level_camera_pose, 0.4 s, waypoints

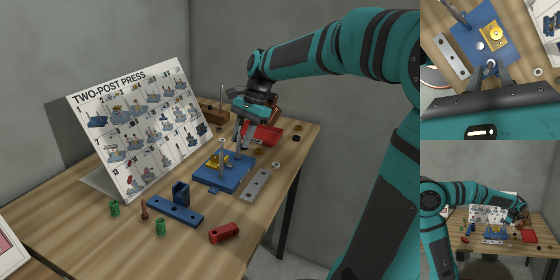R 96 449 757, -27 94 -22, -65 0 76, 34. Camera 530, 1 51 86, 100 -1 0
R524612439473594478435500576034

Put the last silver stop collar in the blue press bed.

R522587446471594481445500584037
